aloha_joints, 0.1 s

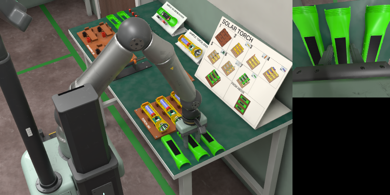R joints 115 35 9 124 -14 23 -95, -82 -399 13, 0 0 -100, -2 100 0, 42. Torso joints 493. Camera -1019 140 1206, 70 -28 -66, -44 -90 -9
[2.003, 0.604, 0.160, 2.157, -0.248, 0.394, -1.657, 0.38, 0.493]

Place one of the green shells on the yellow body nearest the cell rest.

[2.003, 0.604, 0.160, 2.157, -0.248, 0.394, -1.657, 0.29, 0.493]
